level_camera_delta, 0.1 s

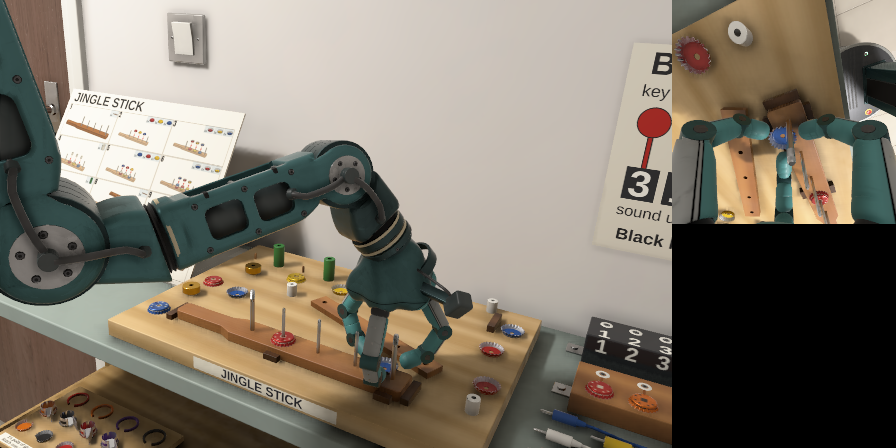R 74 373 578, 0 100 0, -98 0 -18, 37, tips 0 -27 137, 23 13 136, -23 13 137. Base. Camera 414, 2 33 95, 100 -5 0

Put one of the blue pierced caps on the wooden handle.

R500500500500500500489t500506500i496497500m505497500 B500500500
